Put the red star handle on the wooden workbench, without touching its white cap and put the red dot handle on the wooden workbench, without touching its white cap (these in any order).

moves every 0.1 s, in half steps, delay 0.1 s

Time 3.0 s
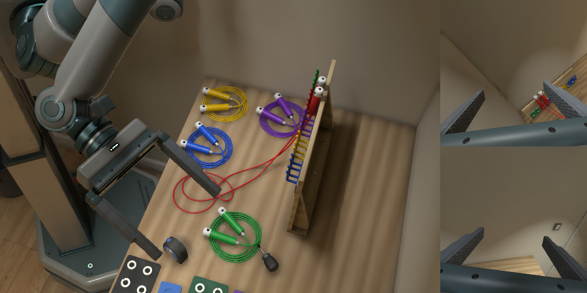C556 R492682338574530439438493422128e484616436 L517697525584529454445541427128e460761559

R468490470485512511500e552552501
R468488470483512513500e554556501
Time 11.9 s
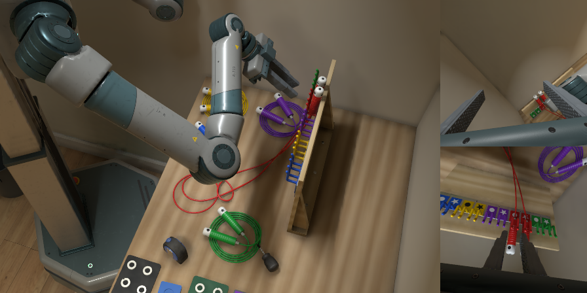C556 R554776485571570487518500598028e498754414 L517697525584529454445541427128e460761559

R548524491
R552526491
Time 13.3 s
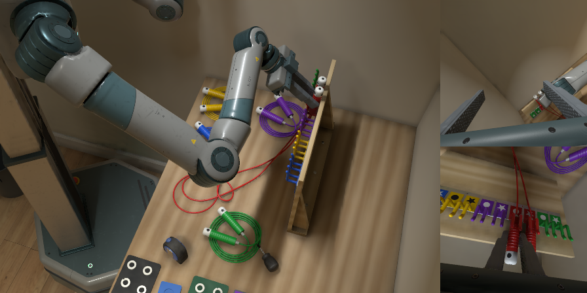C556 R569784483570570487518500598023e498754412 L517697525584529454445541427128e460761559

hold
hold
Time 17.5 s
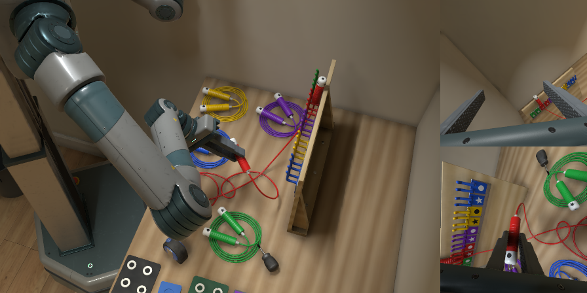C556 R514810450575566499434575494023e482739373 L517697525584529454445541427128e460761559

R448542461464464504500
R448542461464464504500
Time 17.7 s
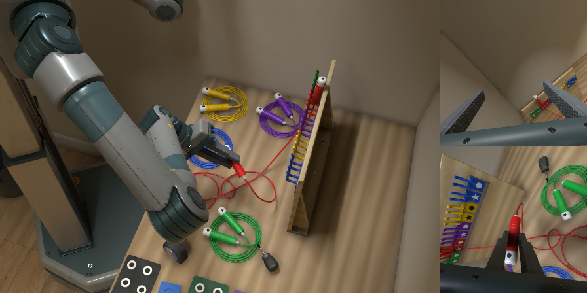C556 R511813447574567500434573481023e481738371 L517697525584529454445541427128e460761559

R448540461462464504500
R448540463462464504500
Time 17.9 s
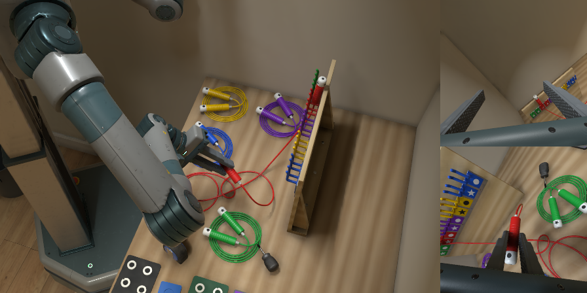C556 R507817444574568500436570467023e479738370 L517697525584529454445541427128e460761559

R448540461462464504500
R448540461464464504500e489494487
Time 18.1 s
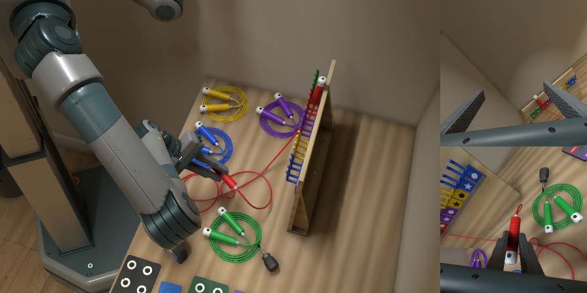C556 R503820441573569500439565454023e477738368 L517697525584529454445541427128e460761559

R448540461464464504500e491494488
R448538463464462504500e491496490
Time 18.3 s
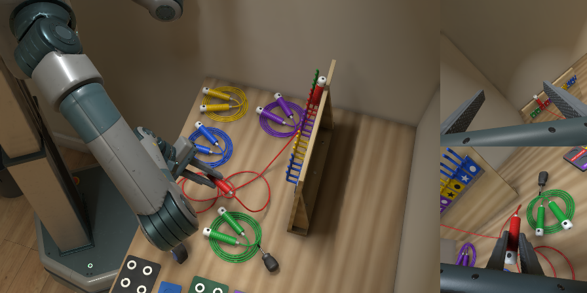C556 R499823438572569501444559442023e477738367 L517697525584529454445541427128e460761559

R448538463464462504500e489498491
R446538461464464506500e481502485
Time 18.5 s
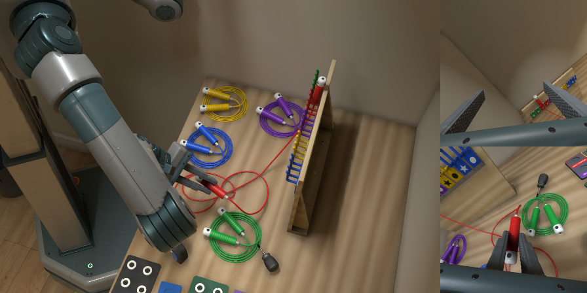C556 R495827435571570501450552431023e476738367 L517697525584530454445541427128e460761559

R446538461464464506500e473504481
R446538461464464506500e473506483
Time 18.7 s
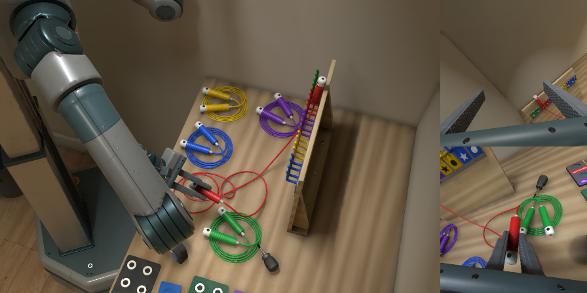C556 R491830432570572501456544421023e474738365 L518697525584530454445541427128e460761559

R446538461464462504500e467508480
R446538461464462504500e469510484
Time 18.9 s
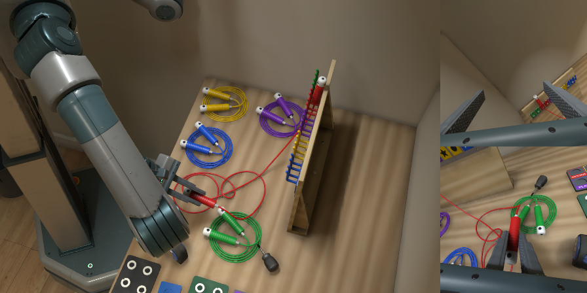C556 R487833429569573501464535413023e472739364 L517697525584529454445541427128e460761559

R448536463464464504500
R448538465464464504500e478512491
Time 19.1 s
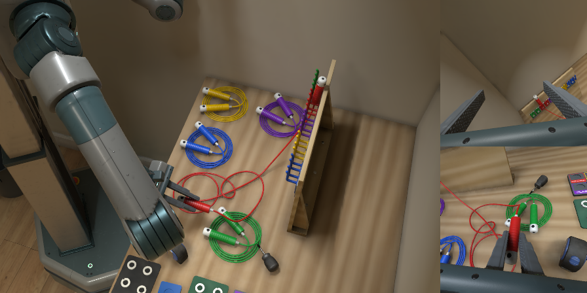C556 R483836426568574501473526407023e469740363 L517697525584529454445541427128e460761559

R448544469464464504500e476522495
R449554475464464504500
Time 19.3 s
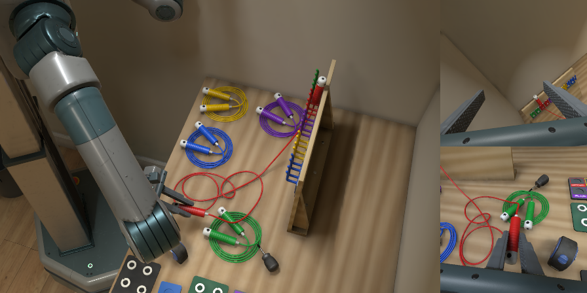C556 R479839423567574500482516403023e467741362 L517697525584529454445541427128e460761559

R457562484468468504500
R466564492474474503500
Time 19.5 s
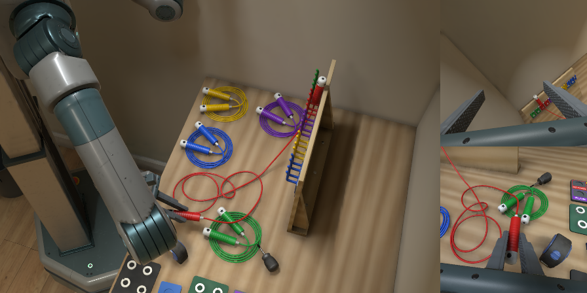C556 R475844421566575500492507401023e466744363 L517697525584529454445541427128e460761559

R478554497484484503500
R486536499
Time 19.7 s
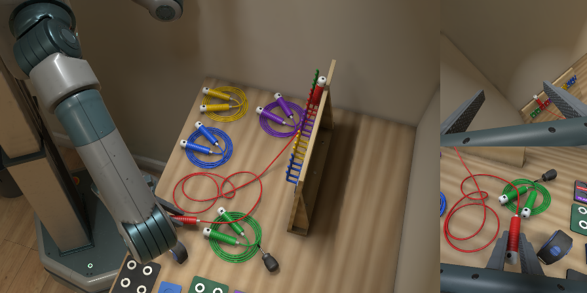C556 R473849421566575499498501400023e466748365 L517697525584530454445541427128e460761559

R492518500
R494508500498498500500
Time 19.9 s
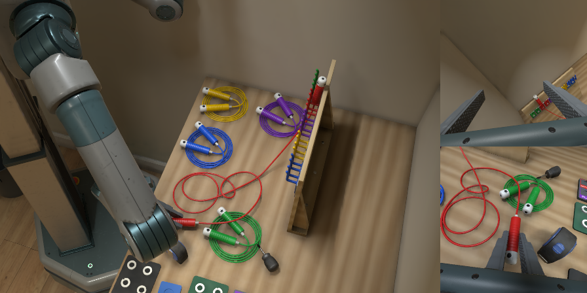C556 R473852421565576499499500400023e466749366 L518697525584530454445541427128e460761559

hold
hold
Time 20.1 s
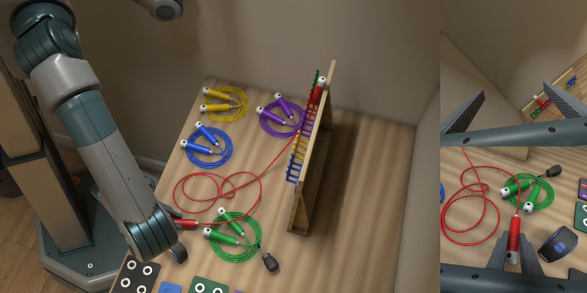C556 R473852421565576499499500400023e466749366 L517697525584529454445541427128e460761559

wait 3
R498496500500500500513
R498494500
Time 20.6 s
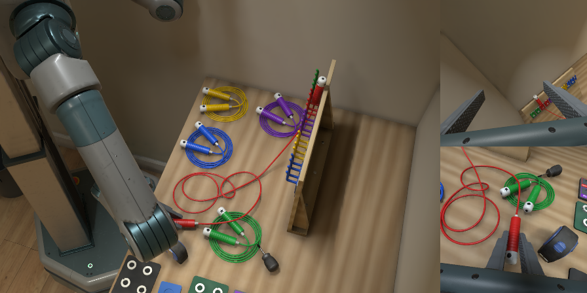C556 R473852421565576499499500400023e466749366 L517697525584529454445541427128e460761559

hold
hold
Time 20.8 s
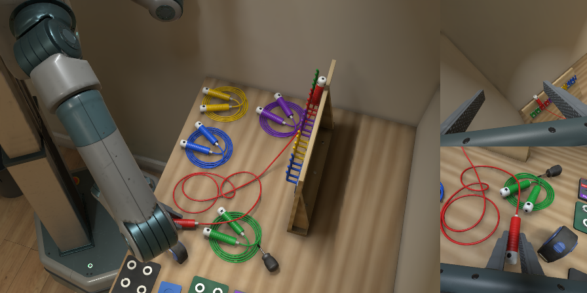C556 R473852421565576499499500400023e466749366 L517697525584529454445541427128e460761559

hold
hold
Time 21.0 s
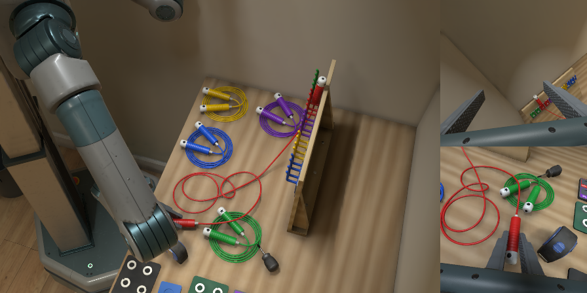C556 R473852421565576499499500400036e466749366 L517697525584529454445541427128e460761559

hold
hold
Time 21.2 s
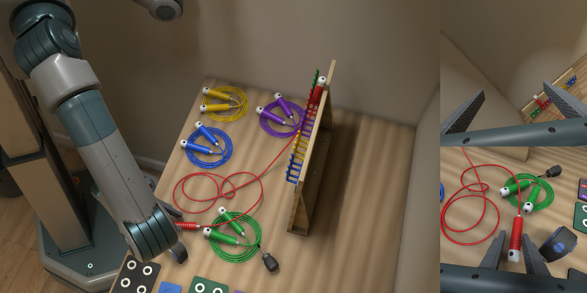C556 R473852421565576499499500400036e466749366 L517697525584529454445541427128e460761559

hold
R498474500
R498448502500502498500
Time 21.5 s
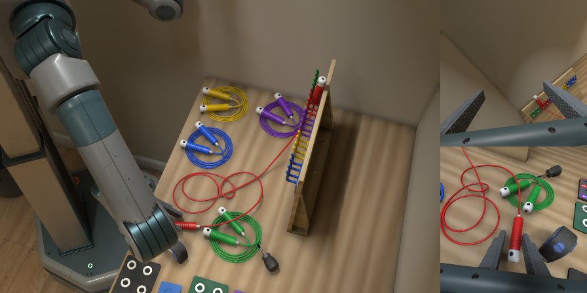C556 R473852421565576499499500400036e466749366 L517697525584529454445541427128e460761559

R504420508500504498500
R515402517500506498500e509458481
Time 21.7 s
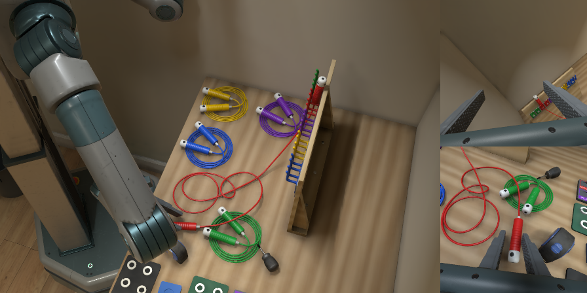C556 R473847421565576499499500400036e466746364 L518697525584529454445541427128e460761559

R540404538498506496500
R563412561498508496500
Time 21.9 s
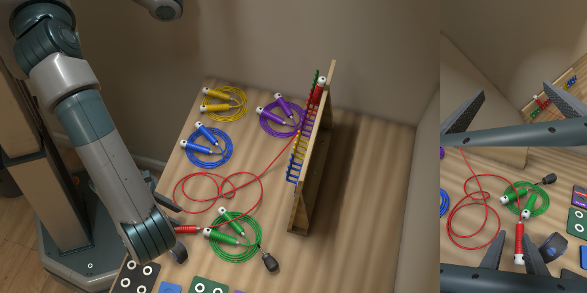C556 R474840422566575498497500400036e467743363 L517697525584529454445541427128e460761559

R582426578498508496500
R591432587498508496500
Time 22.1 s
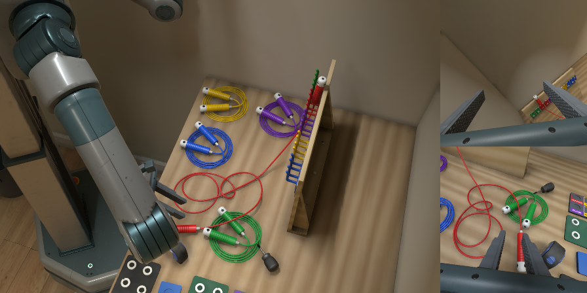C556 R479833426566575496495499400036e470742365 L517697525584529454445541427128e460761559

R593436591498508496500e567506563
R591436593498510496500
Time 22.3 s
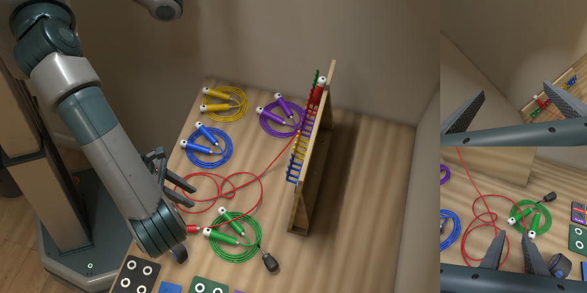C556 R487828433567574494493498400036e475743369 L518697525584530454445541427128e460761559

R591436593498510496500
R591434593498510496500
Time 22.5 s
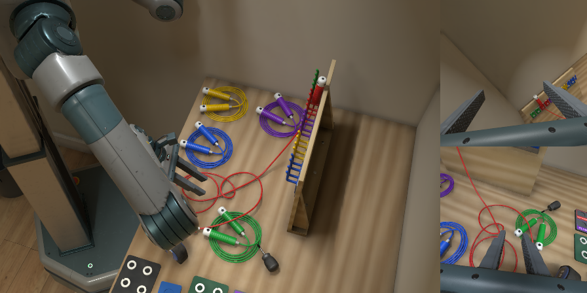C556 R495823440567574492490498401036e481744375 L518697525584530454445541427128e460761559

R591434593500508496500
R591434593500508496500
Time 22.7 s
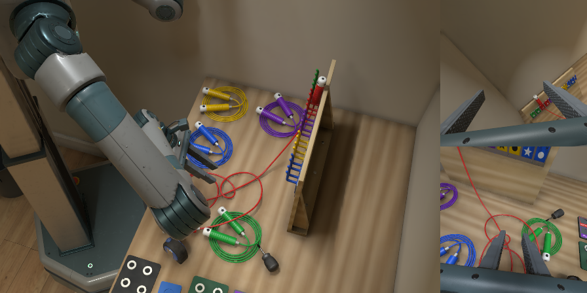C556 R502818448568573490487497401036e486744381 L517697525584529454445541427128e460761559

R589432593500508496500e571486586
R589432593500510496500
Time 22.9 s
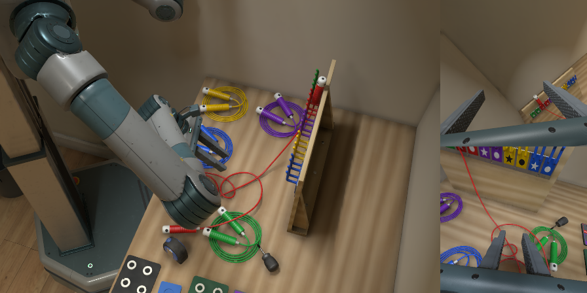C556 R510813455568572488485498401036e492743387 L518697525584530454445541427128e460761559

R589430593500510496500
R589430593500510496500
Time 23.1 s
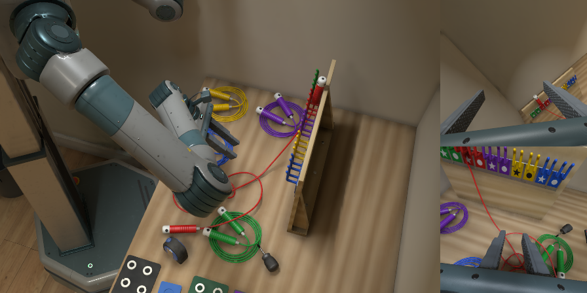C556 R517808462568572486482498402036e497742395 L517697525584530454445541427128e460761559

R587428596500508496500
R585428596500508496500
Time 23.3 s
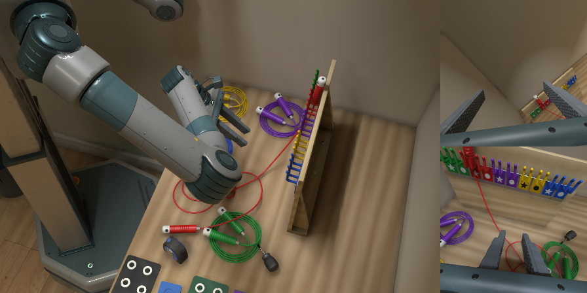C556 R524803469568571484480498402036e502740402 L518697525584530454445541427128e460761559

R585426596500508496500
R585426594502510496500
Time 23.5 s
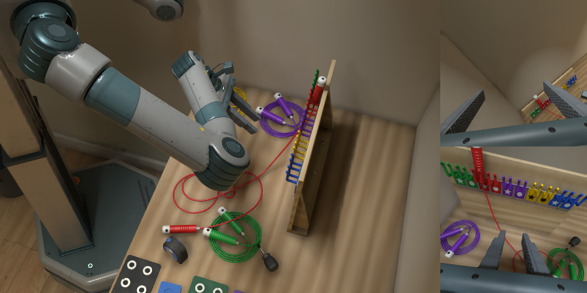C556 R531798476569570482478498403036e506738409 L518697525584530454445541427128e460761559

R583426594502510496500
R583426592502510496500
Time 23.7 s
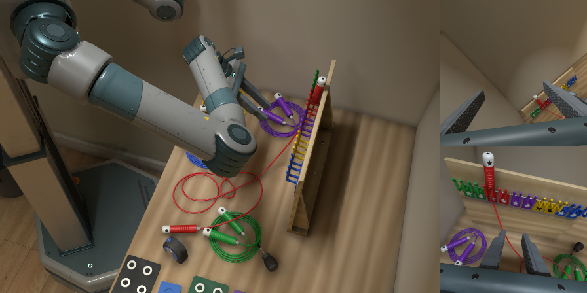C556 R539792484569570481475498403036e509736416 L517697525584530454445541427128e460761559

R586426582502508496500
R586428566502508496500
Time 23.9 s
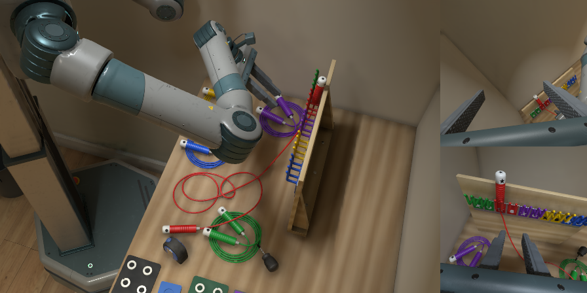C556 R545787491569569479472498404036e512733423 L518697525584530454445541427128e460761559

R572440538502506496500
R553456515
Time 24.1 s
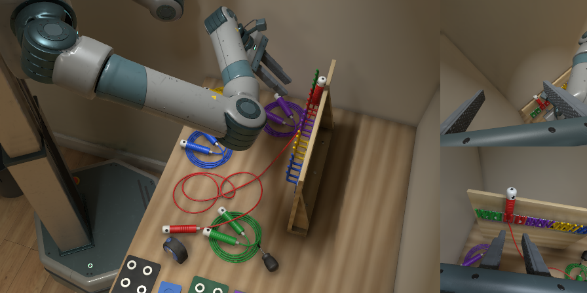C556 R553781496569569477470499405036e514730428 L518697525584529454445541427128e460761559

R530472502
R514484499500502498500
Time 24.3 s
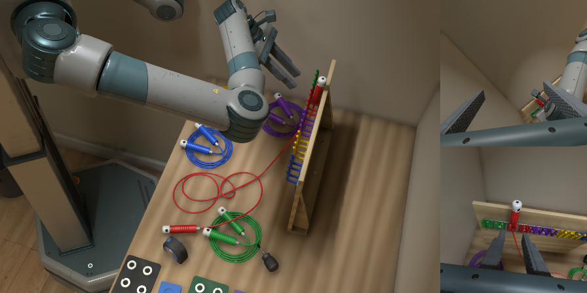C556 R557778497569569477469499405036e514728428 L518697525584529454445541427128e460761559

hold
hold
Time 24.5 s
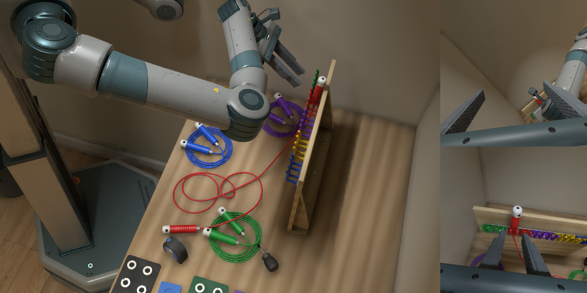C556 R558777496569568477468500405036e514728428 L517697525584529454445541427128e460761559

hold
hold
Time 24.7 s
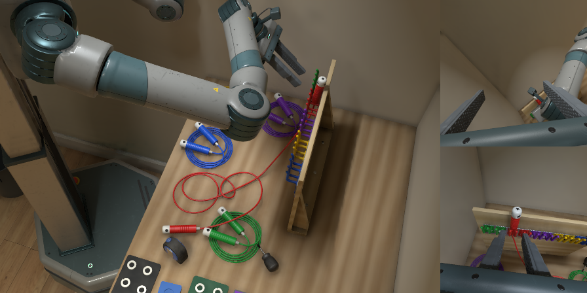C556 R558777497569568476468499405036e514728428 L517697525584529454445541427128e460761559

R516510493
R535522486
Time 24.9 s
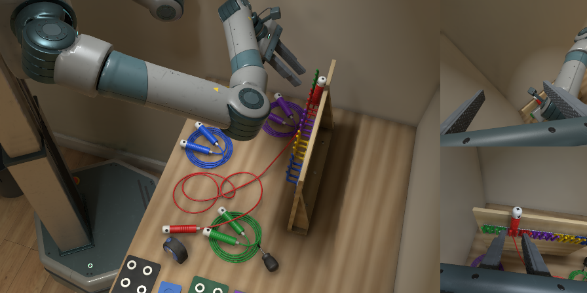C556 R558777497569568476468499405036e514728428 L517697525584529454445541427128e460761559

R551532479
R557532481
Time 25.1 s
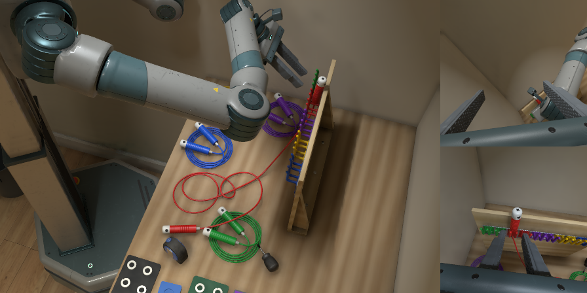C556 R562779495569568476468499405036e514728427 L517697525584529454445541427128e460761559

R551528483
R541522486
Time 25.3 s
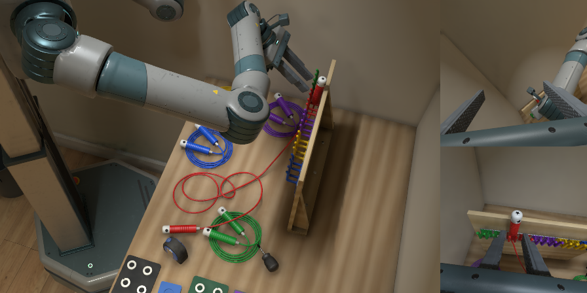C556 R566782494569568476468499405036e514728426 L518697525584530454445541427128e460761559

R528514491
R516508495
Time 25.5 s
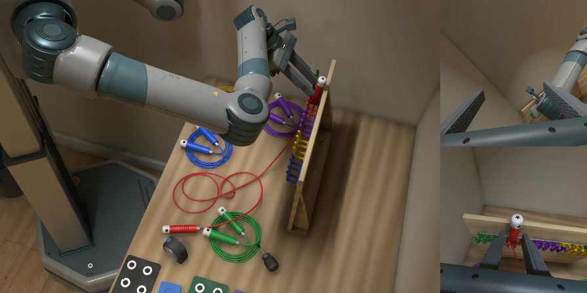C556 R570784492569568476468499405036e514729425 L518697525584530454445541427128e460761559

hold
R502500500
